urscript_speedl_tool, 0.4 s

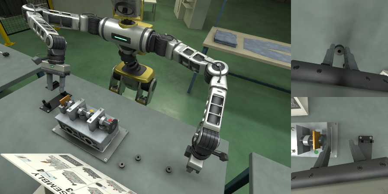R -378 497 556, -11 91 -41, -97 0 25, 49. L 247 640 278, 0 100 -1, -46 -1 -89, 25. Base. Camera 681, 6 68 73, 100 -9 0

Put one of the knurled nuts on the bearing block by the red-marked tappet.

speedl(in_tool([0.000, 0.000, 0.000, 0.00, 0.00, 0.00]), a=5) # right
rq_move(141) # right
speedl(in_tool([-0.167, 0.042, -0.173, -0.35, 0.08, 0.00]), a=5) # left
rq_move(255) # left
set_base([0.000, 0.000, 0.000])
